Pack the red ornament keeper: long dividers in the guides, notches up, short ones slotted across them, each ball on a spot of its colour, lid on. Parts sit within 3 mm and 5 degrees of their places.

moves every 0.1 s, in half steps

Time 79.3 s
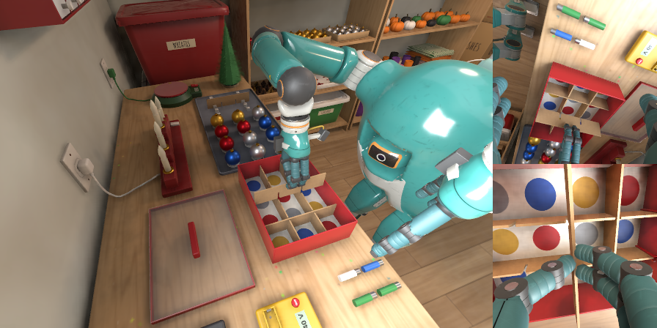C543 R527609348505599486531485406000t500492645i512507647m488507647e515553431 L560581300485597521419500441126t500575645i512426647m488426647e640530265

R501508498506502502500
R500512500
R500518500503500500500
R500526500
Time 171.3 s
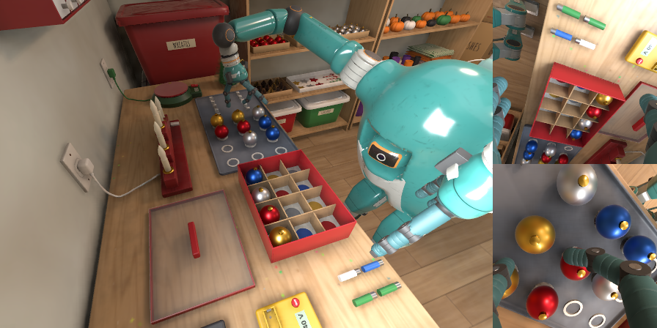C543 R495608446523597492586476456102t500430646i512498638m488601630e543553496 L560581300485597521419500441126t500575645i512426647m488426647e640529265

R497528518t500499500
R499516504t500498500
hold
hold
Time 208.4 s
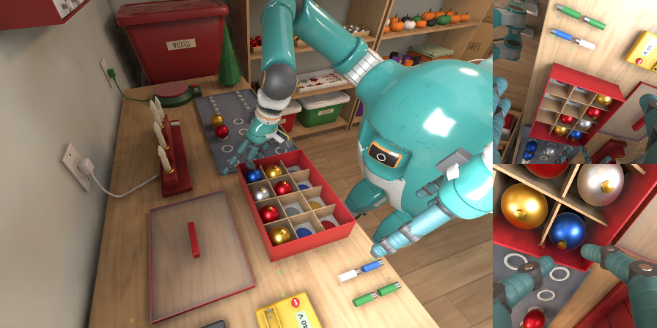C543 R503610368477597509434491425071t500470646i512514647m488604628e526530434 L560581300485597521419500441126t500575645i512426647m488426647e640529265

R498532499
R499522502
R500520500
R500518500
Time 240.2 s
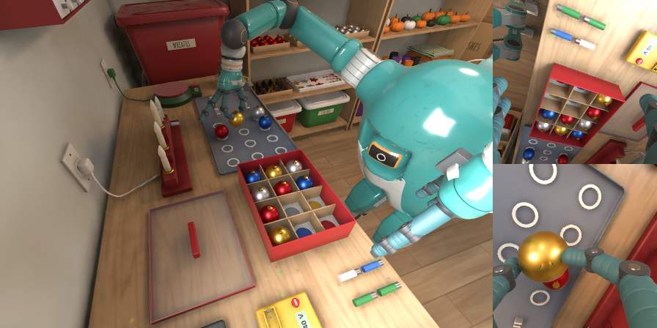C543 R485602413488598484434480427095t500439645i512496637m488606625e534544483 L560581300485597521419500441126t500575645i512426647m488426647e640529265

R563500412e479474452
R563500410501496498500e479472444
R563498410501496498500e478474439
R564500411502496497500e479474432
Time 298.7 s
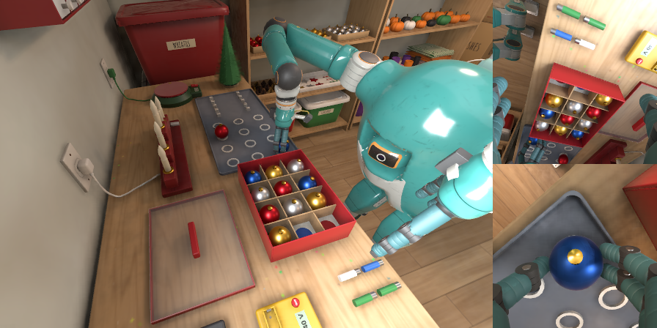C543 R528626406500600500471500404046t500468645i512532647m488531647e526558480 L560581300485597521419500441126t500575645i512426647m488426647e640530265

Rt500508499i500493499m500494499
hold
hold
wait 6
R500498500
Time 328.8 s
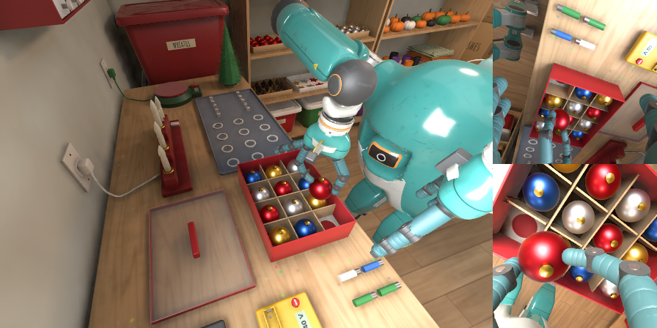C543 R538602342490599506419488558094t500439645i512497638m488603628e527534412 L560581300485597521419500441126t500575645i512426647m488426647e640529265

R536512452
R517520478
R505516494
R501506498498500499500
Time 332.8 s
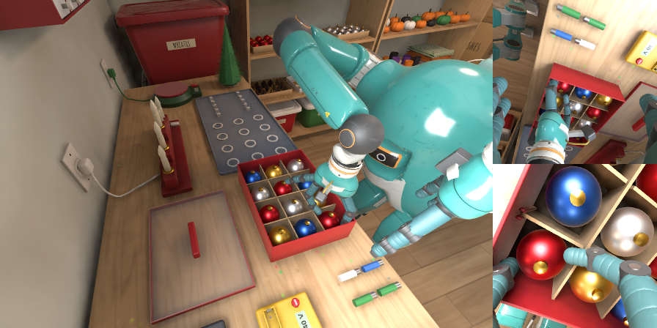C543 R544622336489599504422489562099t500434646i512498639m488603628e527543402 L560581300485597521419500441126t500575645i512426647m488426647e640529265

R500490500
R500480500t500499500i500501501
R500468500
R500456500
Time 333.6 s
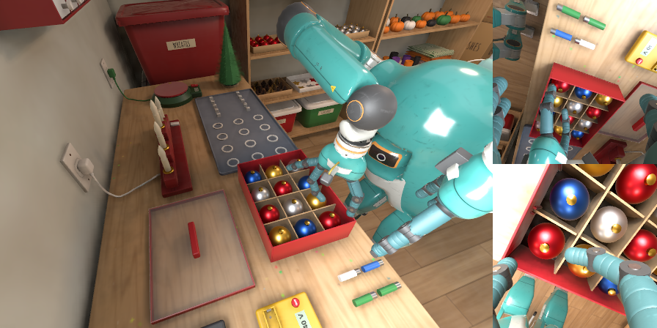C543 R543609336489599504422489562101t500432646i512499640m488603628e530536404 L560581300485597521419500441126t500575645i512426647m488426647e640529265

hold
R500500500t500499500
hold
Rt500501500i500502501
Rt500503501
Ri500502501
Rt500503501i500502501
Rt500503501i500502501
Rt500503501i500502501
Rt500503501i500502501
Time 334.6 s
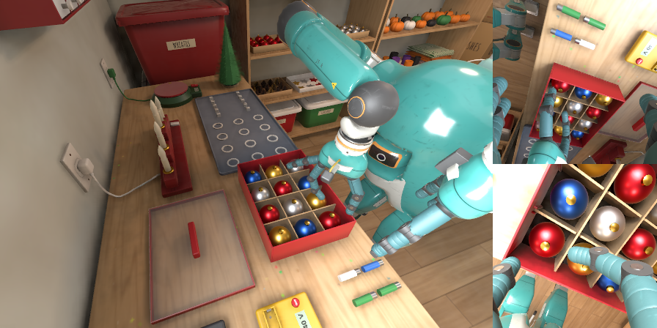C543 R544607336489599504422489562099t500436647i512502642m488603628e530536404 L560581300485597521419500441126t500575645i512426647m488426647e640529265

Rt500503501i500502501
Rt500503501i500502501
Rt500503501i500502501
Rt500503501i500502501
Rt500503501i500502501
Rt500503501i500502501
Rt500516502i500510504
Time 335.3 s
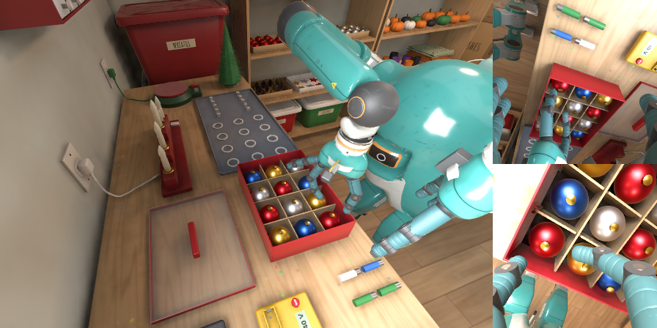C543 R544607336489599504422489562096t500441649i512505643m488603628e530536404 L560581300485597521419500441126t500575645i512426647m488426647e640529265

R500498507498500499500i500509503
R498498519500500497500t500513500
R495498536500498493500t500508499
R492500554500498490500t500507498
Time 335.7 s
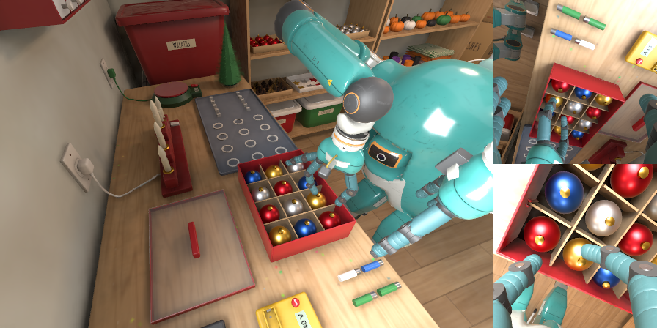C543 R543607340491600504421491561083t500458650i512514646m488603628e528536409 L560581300485597521419500441126t500575645i512426647m488426647e640529265

R489500572500498487500t500507498
R487500580501498486500t500507498
R489502574504498485500t500507498
R493506560504498488500t500506497
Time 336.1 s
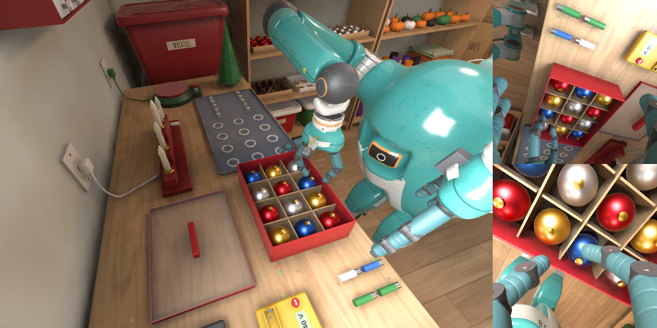C543 R541607354500600504420498560076t500466648i512514646m488603628e522538425 L560581300485597521419500441126t500575645i512426647m488426647e640529265

R495512536
R498516516500500497500t500502499
R499510504
Re503496500
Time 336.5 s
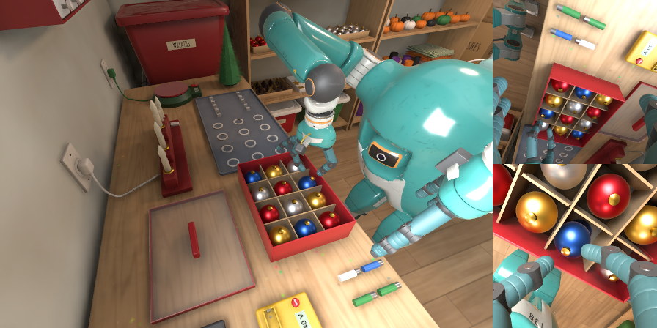C543 R541609361505600505420501560071t500471645i512514646m488603628e520540430 L560581300485597521419500441126t500575645i512426647m488426647e640529265

R500500500
hold
Rt500510500
Rt500510502
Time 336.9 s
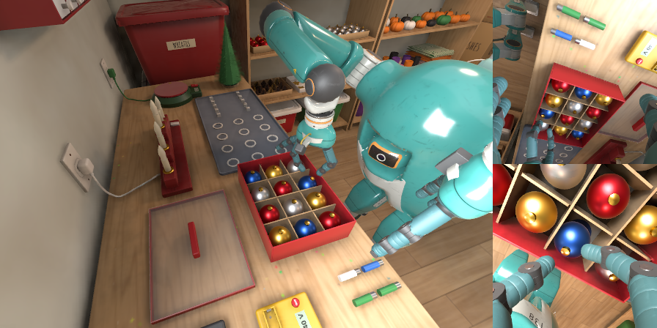C543 R540609361504600505420501560069t500473646i512514646m488603628e520539430 L560581300485597521419500441126t500575645i512426647m488426647e640529265

Rt500510501
Rt500512500
Rt500511498
Rt500508499
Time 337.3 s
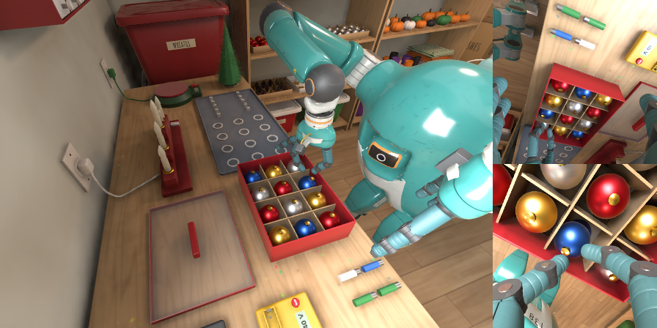C543 R541609361504600505420501560056t500485647i512514646m488603628e520539430 L560581300485597521419500441126t500575645i512426647m488426647e640529265

hold
hold
hold
hold
R500494500501490498500
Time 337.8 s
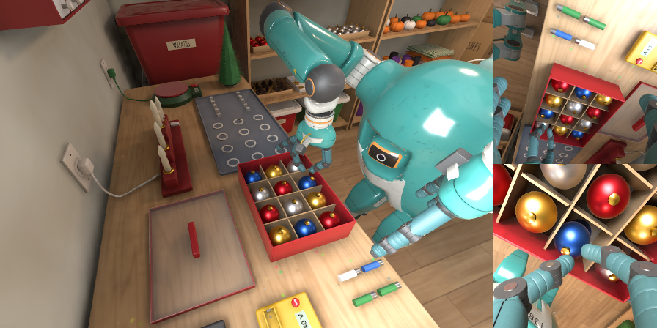C543 R541609361504600505419501559051t500491646i512514646m488603628e520539430 L560581300485597521419500441126t500575645i512426647m488426647e640529265

R502490501500480497500
R502492501498470496500
R502496501496464495500
R500498500496462495500
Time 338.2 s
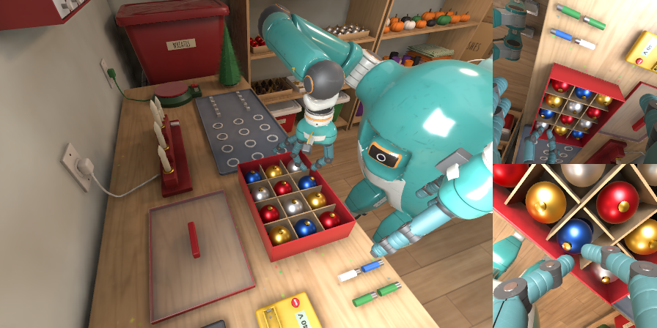C543 R541608361507600504408504539051t500491646i512514646m488603628e519541431 L560581300485597521419500441126t500575645i512426647m488426647e640529265

R500500500496462495500
R500500500498466493500
R502500501498472496500
R502500501500478497500
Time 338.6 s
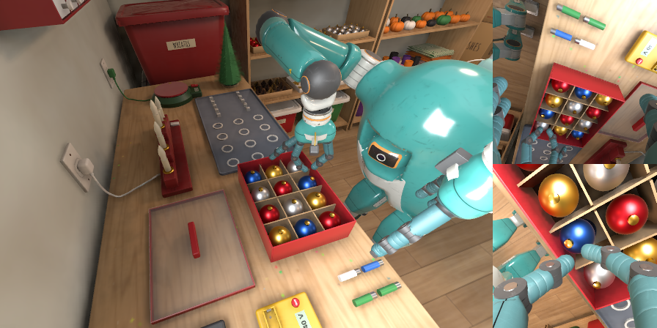C543 R541608361509599504402508516051t500491646i512514646m488603628e518544431 L560581300485597521419500441126t500575645i512426647m488426647e640529265

R502500501500482497500
R501500498498478496500
R501500498498472496500e497504500
R502502501496466495500
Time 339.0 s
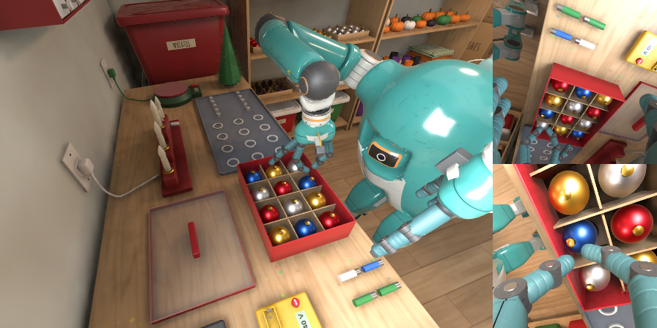C543 R541608361511599505401511498051t500491646i512514646m488603628e517546431 L560580300485597521419500441126t500575645i512426647m488426647e640529265

R502502501496462495500
R502502501496462495500
R503500500496462495500
R503500500496462495500
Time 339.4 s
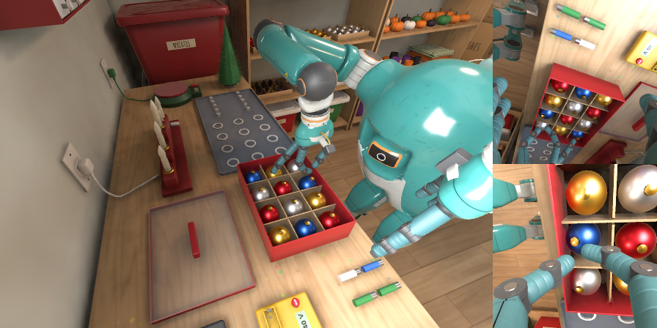C543 R542608361514599506406515469051t500491646i512514646m488603628e516549431 L560581300485597521419500441126t500575645i512426647m488426647e640529265

R502500501495462494500
R502500501492462494500
R502500501491464496500
R502500501491464496500
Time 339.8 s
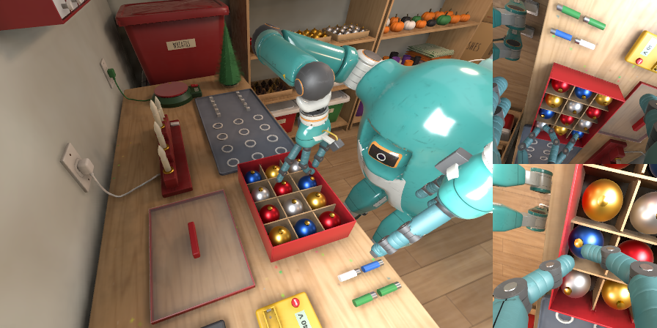C543 R542608361517599504419516444051t500491646i512514646m488603628e515552432 L560581300485597521419500441126t500575645i512426647m488426647e640529265

R502500501491464496500e497510508
R502500501492466494500
R502500501494472495500
R502500501495478496500
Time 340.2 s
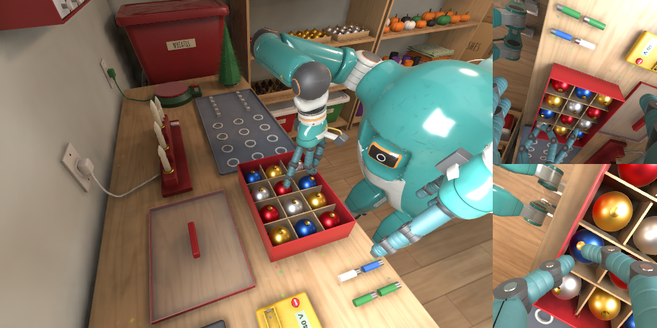C543 R543608361519598502435515426051t500491646i512514646m488603628e514555433 L560581300485597521419500441126t500575645i512426647m488426647e640530265

R502500501497482498500
R500500500494480498500
R500500500492472497500
R502502501492466494500
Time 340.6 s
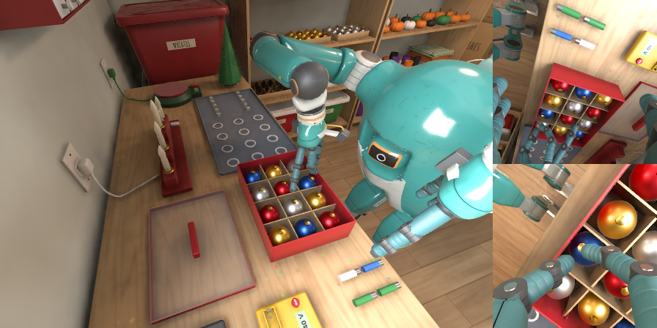C543 R543608362521598502450512414051t500491646i512514646m488603628e513557433 L560581300485597521419500441126t500575645i512426647m488426647e640529265

R502502501492464494500
R502502501491464496500
R500500500491466496500
R502506501494472495500e499506502
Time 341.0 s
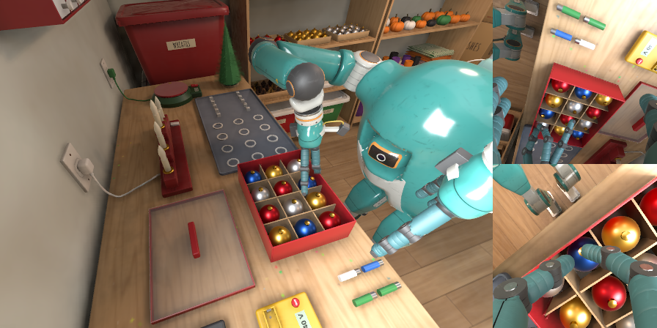C543 R543608362524597501471508405051t500491646i512514646m488603628e512561434 L560581300485597521419500441126t500575645i512426647m488426647e640529265

R503510500495480496500
hold
R500504500
hold
R500500500500500500500
R500502500
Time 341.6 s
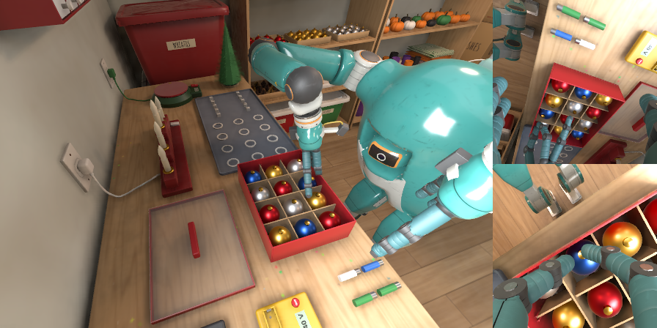C543 R544609362526597501480507402051t500491646i512514646m488603628e512561434 L560581300485597521419500441126t500575645i512426647m488426647e640529265

R500514500504498498500
R499526502509498494500
R500528500
R500522500502500497500
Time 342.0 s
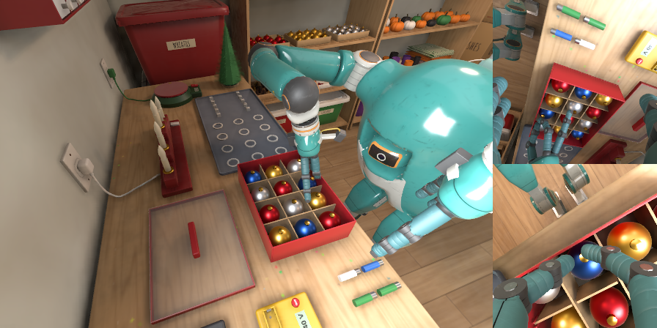C543 R544614362528596506481511402051t500491646i512514646m488603628e512564432 L560581300485597521419500441126t500575645i512426647m488426647e640529265

R500516500
R500516500
R500512500
R500508500
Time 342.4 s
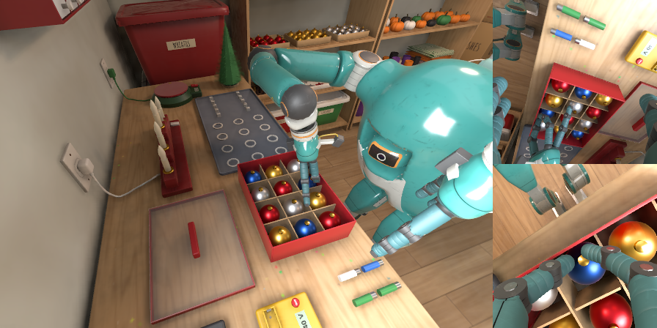C543 R544617362529595506481511402051t500491646i512514646m488603628e512566432 L560581300485597521419500441126t500575645i512426647m488426647e640529265

R500504500
R500504500
R500504500
R500504500
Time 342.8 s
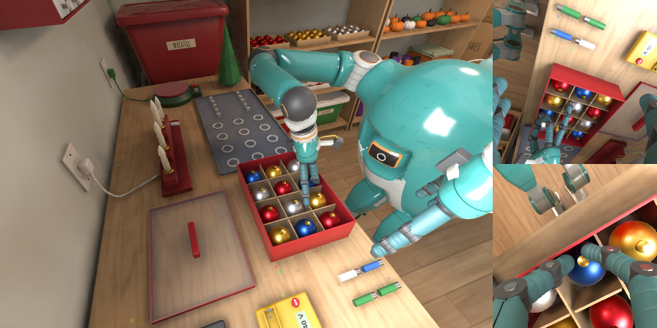C543 R544618362529596506482511402051t500491646i512514646m488603628e511567432 L560581300485597521419500441126t500575645i512426647m488426647e640529265

R498504499
R496502499
Rt500501499
R496502499t500502498i500501501
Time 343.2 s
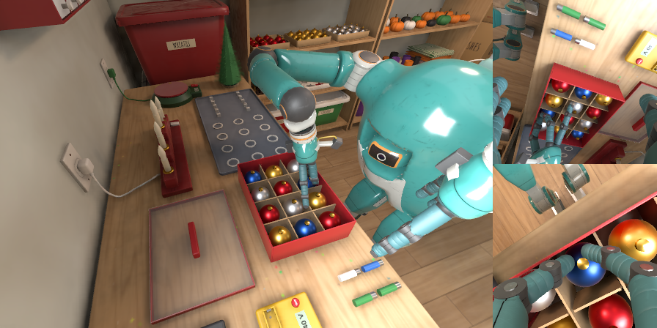C543 R543618362529596506482511402050t500491646i512514646m488603628e511567432 L560581300485597521419500441126t500575645i512426647m488426647e640529265

R496502499t500503497
R496502499t500503497
hold
R497500500t500499501i500499499
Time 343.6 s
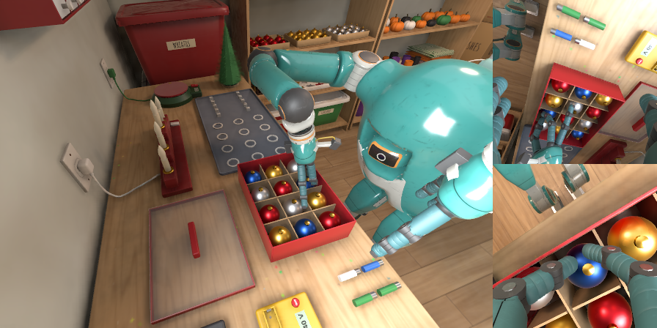C543 R542618362529596506482511402048t500494642i512516647m488603628e511567432 L560581300485597521419500441126t500575645i512426647m488426647e640529265

R496500499t500497503
R496500499t500497503
R496500499t500498502
R496500499t500500501
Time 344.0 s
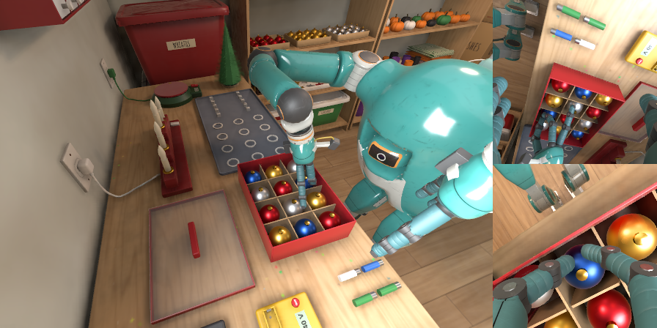C543 R542618362529596506482511402050t500491645i512514646m488603628e511567432 L560581300485597521419500441126t500575645i512426647m488426647e640529265

R496500499t500503498
R496500499t500505497
Rt500505496
Rt500504496
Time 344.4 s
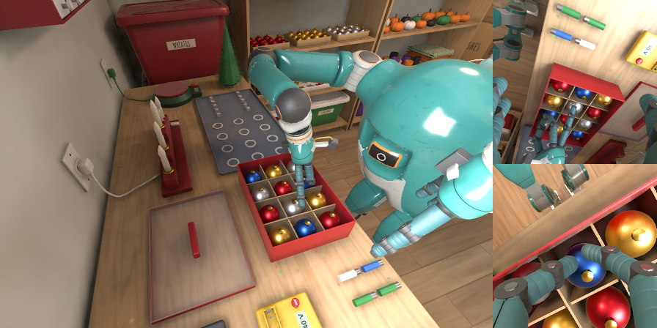C543 R541618361529596506482511402047t500494643i512514646m488603628e511567432 L560581300485597521419500441126t500575645i512426647m488426647e640529265

Rt500499501
Rt500495503
Rt500495504
hold
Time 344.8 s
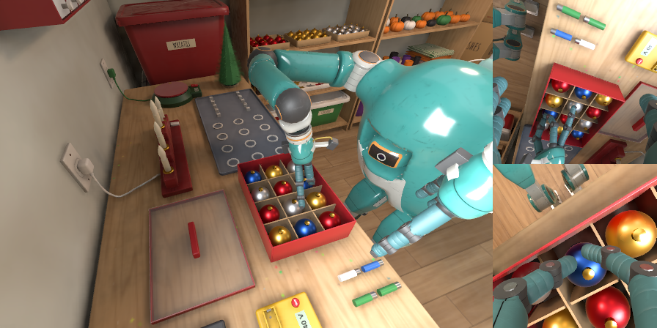C543 R541618361529596506482511402049t500493644i512514646m488603628e511567432 L560581300485597521419500441126t500575645i512426647m488426647e640529265

hold
Rt500502499
Rt500504497
Rt500504496
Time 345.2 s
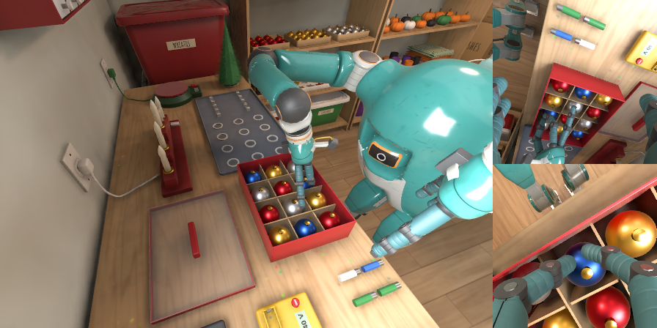C543 R541618361529596506482511402048t500493644i512514646m488603628e511567432 L560581300485597521419500441126t500575645i512426647m488426647e640529265

Rt500501499
Rt500497502
Rt500496503
R502498501
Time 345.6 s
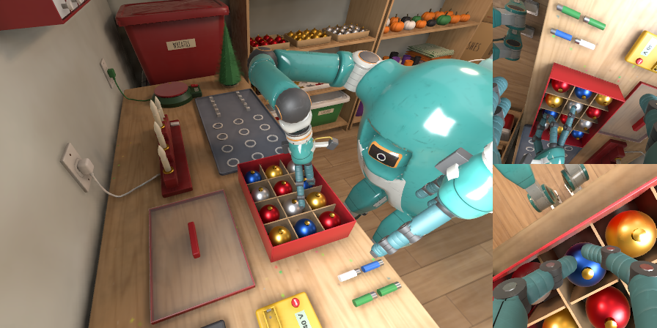C543 R541618361529596506482511402049t500493644i512514646m488603628e511567432 L560581300485597521419500441126t500575645i512426647m488426647e640529265

hold
R502496501
R502496501
R502496501
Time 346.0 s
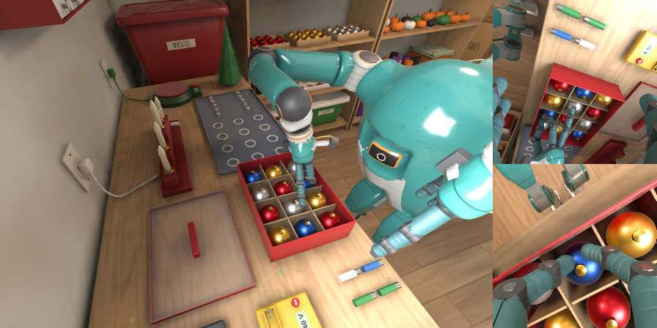C543 R541618362529596506482511402050t500491645i512514646m488603628e511567432 L560581300485597521419500441126t500575645i512426647m488426647e640529265

R502494501
R500488500
R500478500
R500468503
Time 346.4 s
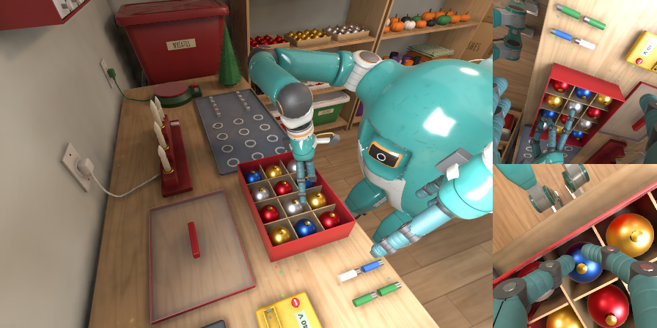C543 R541616362529596506482511402050t500491645i512514646m488603628e512566432 L560581300485597521419500441126t500575645i512426647m488426647e640529265

R497468518
R494476535502500501500
R489488554500498503500
R486496569500496503500
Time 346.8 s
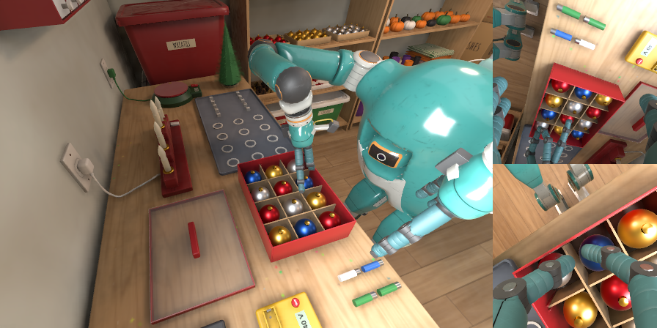C543 R540610369528596506482511402050t500491645i512514646m488603628e512563439 L560581300485597521419500441126t500575645i512426647m488426647e640529265

R488500563499496502500e505498566
R492500547e507494548
R496500525502498501500
R498500509
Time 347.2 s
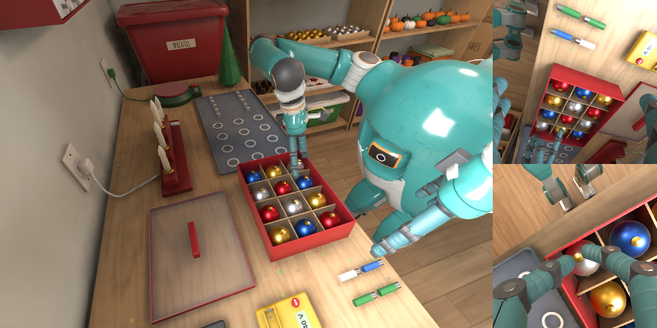C543 R538610379527596506484510402050t500491645i512514646m488603628e513562450 L560581300485597521419500441126t500575645i512426647m488426647e640530265

hold
hold
R500514503503500500500
R499526504504500498500
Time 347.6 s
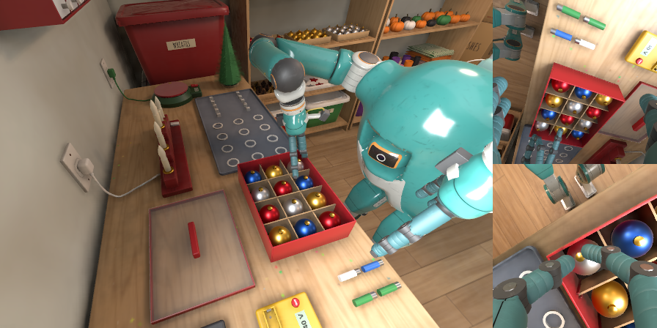C543 R538611380526596507484512402050t500491645i512514646m488603628e513563449 L560581300485597521419500441126t500575645i512426647m488426647e640530265

R500528503
R500522503
R502518501
R500514500
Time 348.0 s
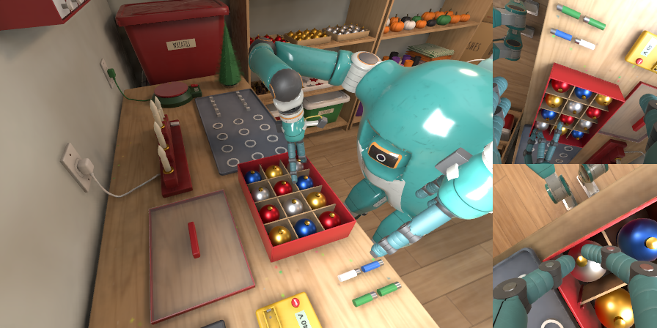C543 R538616380527596508484513402050t500491645i512514646m488603628e512566450 L560581300485597521419500441126t500575645i512426647m488426647e640530265

R500510500
R500506500
R500506500
hold
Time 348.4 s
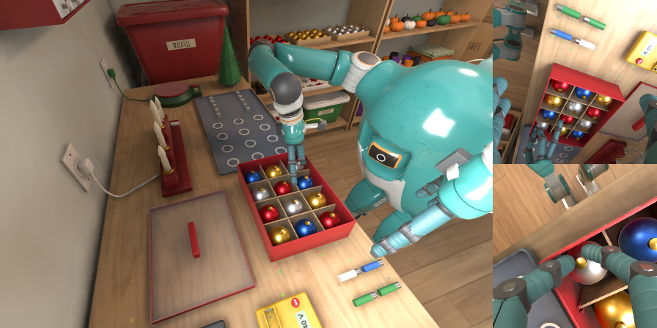C543 R538618380527596508484513402050t500491645i512514646m488603628e512567450 L560581300485597521419500441126t500575645i512426647m488426647e640530265

R498504499
hold
R497502500
R497500500
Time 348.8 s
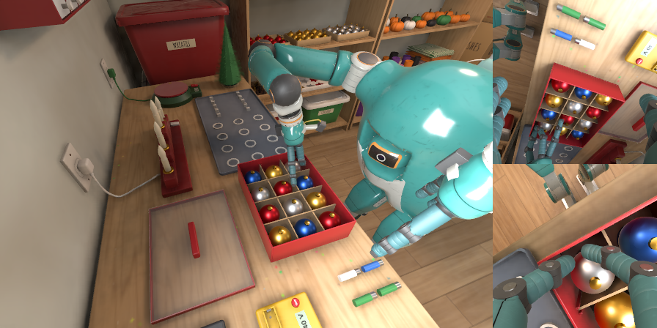C543 R538618380527596508484513402050t500491645i512514646m488603628e512567450 L560581300485597521419500441126t500575645i512426647m488426647e640530265

R496500499
hold
R497500498502500501500
hold
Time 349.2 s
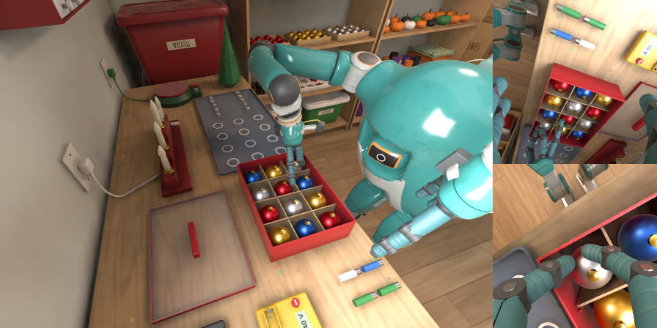C543 R537618380527596508484513402050t500491645i512514646m488603628e512567449 L560581300485597521419500441126t500575645i512426647m488426647e640530265

R496500499
hold
R496500499
R496500499
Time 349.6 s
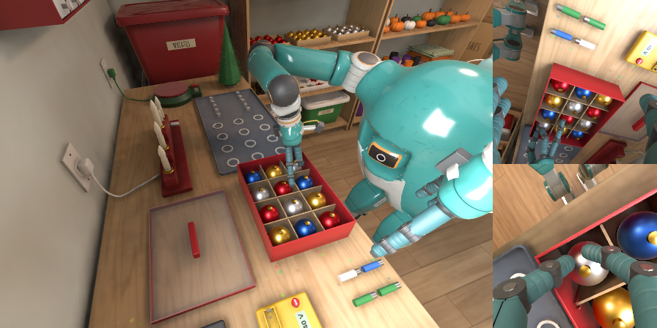C543 R536618380527596509484513402050t500491645i512514646m488603628e512567449 L560581300485597521419500441126t500575645i512426647m488426647e640530265

hold
hold
Ri500501501
hold
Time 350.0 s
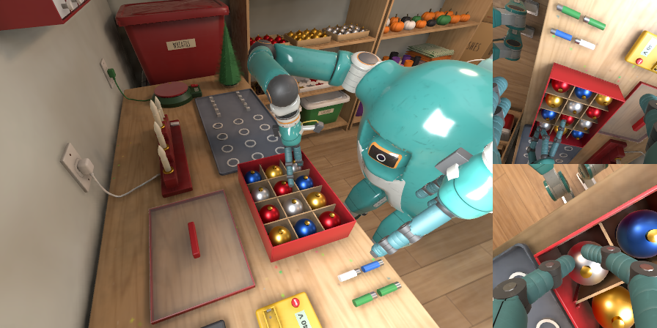C543 R536618380527596509484513402050t500491645i512514646m488603628e512567449 L560581300485597521419500441126t500575645i512426647m488426647e640530265

hold
R500500500i500502502
R500498500i500502501
R500496500
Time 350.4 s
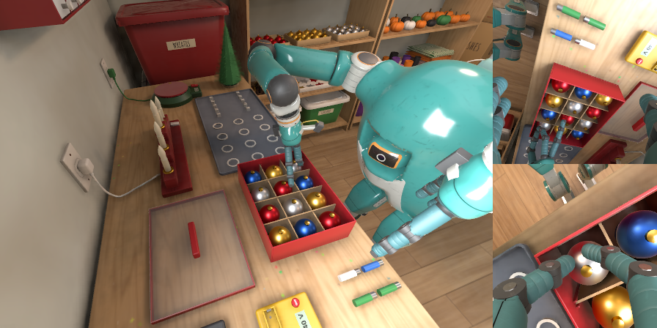C543 R536618380527596509484513402050t500491645i512515648m488603628e512567449 L560581300485597521419500441126t500575645i512426647m488426647e640530265

R503496500
R503496500i500499499
R502496501
R500492500
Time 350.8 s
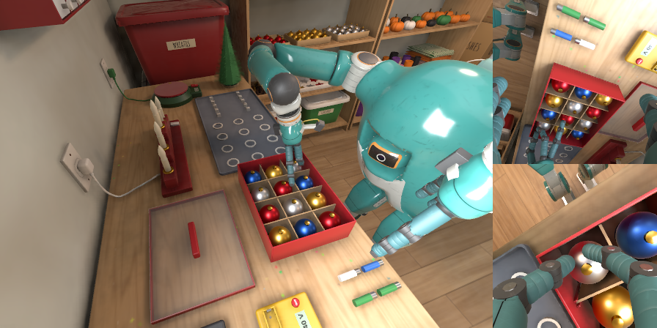C543 R536617380527596509484513402050t500491645i512515647m488603628e512566449 L560581300485597521419500441126t500575645i512426647m488426647e640530265

R500486500
R501472498
R501458498
R499454492499506502500t500499501
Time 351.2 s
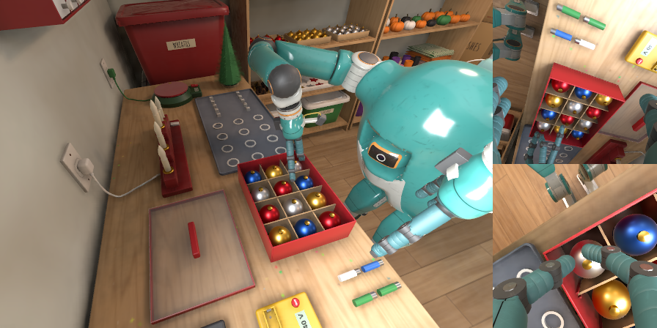C543 R536611379527596509484513402050t500492645i512515647m488603628e513564448 L560581300485597521419500441126t500575645i512426647m488426647e640530265

R497462480500512503500
R492476461501522506500e501476468
R490488447502532507500e503476460
R487492440503536510500
